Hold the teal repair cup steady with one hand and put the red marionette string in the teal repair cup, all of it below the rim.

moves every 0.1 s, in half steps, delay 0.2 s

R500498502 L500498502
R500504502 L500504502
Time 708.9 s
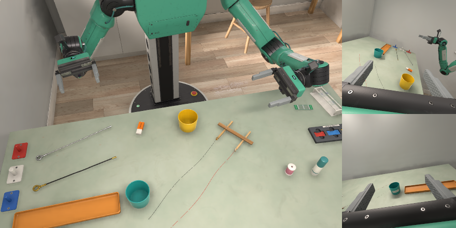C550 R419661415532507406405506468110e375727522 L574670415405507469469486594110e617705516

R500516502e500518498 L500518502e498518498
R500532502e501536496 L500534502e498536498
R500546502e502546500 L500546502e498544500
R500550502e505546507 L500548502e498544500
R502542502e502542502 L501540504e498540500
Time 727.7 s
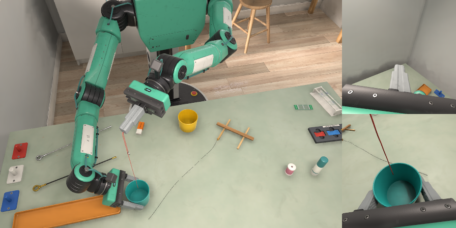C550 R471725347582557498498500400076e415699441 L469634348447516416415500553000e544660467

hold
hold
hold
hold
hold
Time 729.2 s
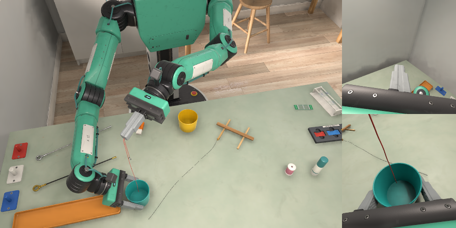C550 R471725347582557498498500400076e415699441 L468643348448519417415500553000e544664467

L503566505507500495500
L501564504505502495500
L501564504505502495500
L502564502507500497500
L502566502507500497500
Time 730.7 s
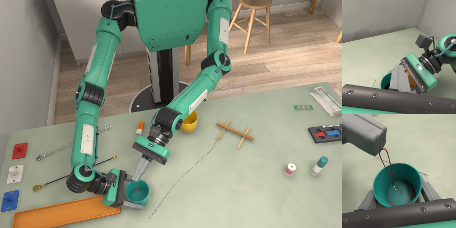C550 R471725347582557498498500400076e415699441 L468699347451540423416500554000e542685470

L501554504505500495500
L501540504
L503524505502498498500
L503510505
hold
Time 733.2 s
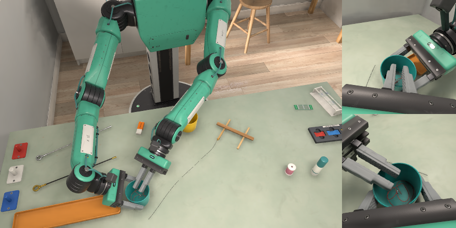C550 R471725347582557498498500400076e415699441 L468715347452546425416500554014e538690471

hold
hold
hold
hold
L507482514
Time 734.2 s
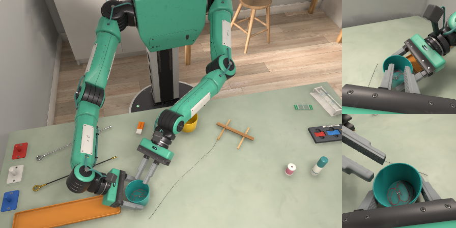C550 R471725347582557498498500400076e415699441 L472707353454548425415500553033e548692471

L550458577527490485500
L551460580529490486529
L552462578527490485500
R499494504 L549462573526490485515
R485484503 L537470559523494488500
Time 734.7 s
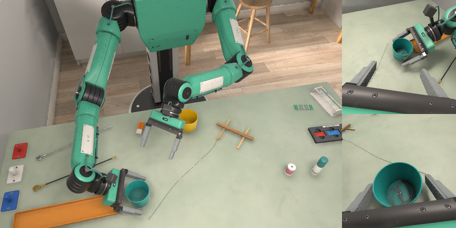C550 R471725347582557499498500400110e415699441 L485695374467568435411499545099e565690470

R464470505 L526480542516496493500
R445452509 L514488523509498496500
R430436514 L504494509
R429426520
R434426521
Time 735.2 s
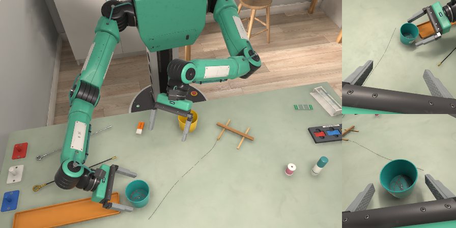C550 R462717348582557498498500400110e410697441 L493690385475579444409500540110e572684470

R451438521e477484503
R468456518
R487478512
hold
L502498502
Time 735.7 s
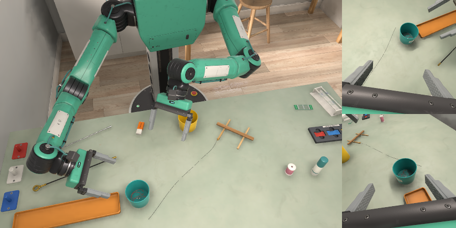C550 R448702352582557498498500400110e399694444 L493690385475579444409500540110e572683470

hold
hold
hold
hold
L502498500
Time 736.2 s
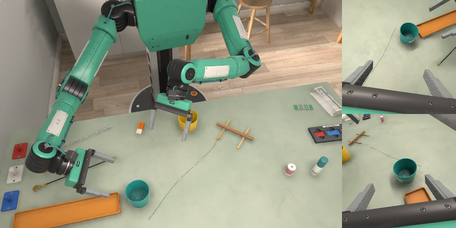C550 R447702352582557498498500400110e398693444 L493690385475579444409500541110e572683470

hold
hold
hold
hold
hold
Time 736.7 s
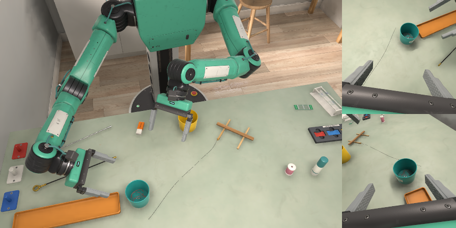C550 R448702352582557498498500400110e398693444 L493690385475579444409500541110e572683470

hold
hold
hold
hold
hold
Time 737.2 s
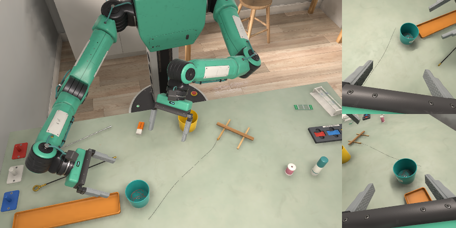C550 R448702352582557498498500400110e398693444 L493690385475579444409500541110e572683470

hold
hold
hold
hold
hold
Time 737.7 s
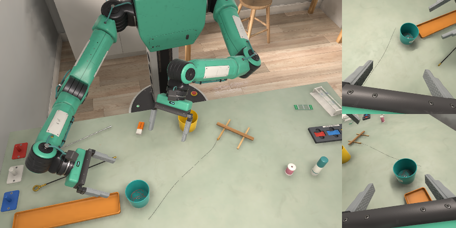C550 R448702352582557498498500400110e398693444 L493690385475579444409500541110e572683470

hold
hold
hold
hold
hold
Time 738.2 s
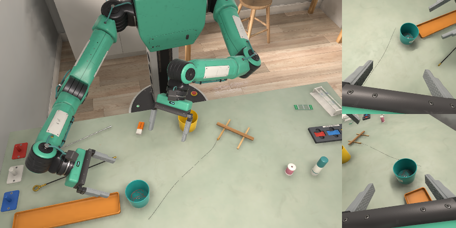C550 R448702352582557498498500400110e398693444 L493690385475579444409500541110e572683470

done
